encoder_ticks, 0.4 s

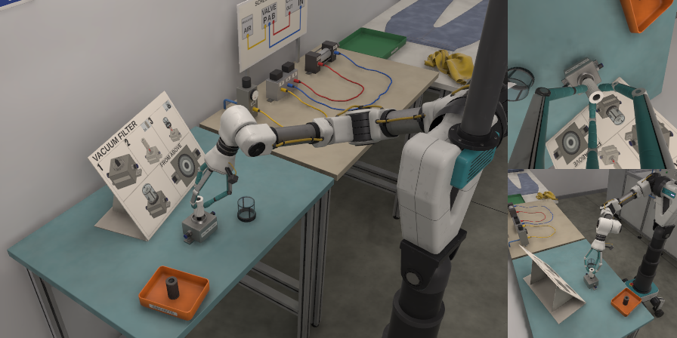R joints 59 10 -72 94 45 -82 34, 628 154 113, 32 28 -90, 68 60 43, 25, tips 0 -18 198, 18 10 199, -16 10 199. Torso joints 477. Camera -331 882 1079, 58 -57 -58, -72 -70 -3
2722,2162,1233,3119,2565,1117,2430,25,0,-18,198,18,10,199,-16,10,199,477

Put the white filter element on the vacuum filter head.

2700,2163,1221,3106,2541,1147,2426,10,0,-11,196,-1,3,193,2,4,193,477
